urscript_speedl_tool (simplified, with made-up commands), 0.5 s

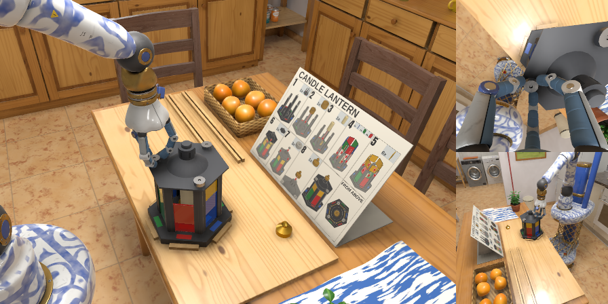R -153 559 701, 6 100 0, 76 -5 -65, 24, tips 0 -21 146, 18 7 146, -16 12 146. Base. Camera 763, 2 61 79, 100 -3 0

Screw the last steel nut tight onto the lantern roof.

speedl(in_tool([0.001, 0.000, -0.016, 0.02, 0.01, -1.13]), a=5)
rq_move(208)
set_thumb([0.000, -0.004, 0.000])
set_index([0.000, 0.004, 0.001])
set_middle([-0.007, 0.000, 0.001])
set_base([0.000, 0.000, 0.000])
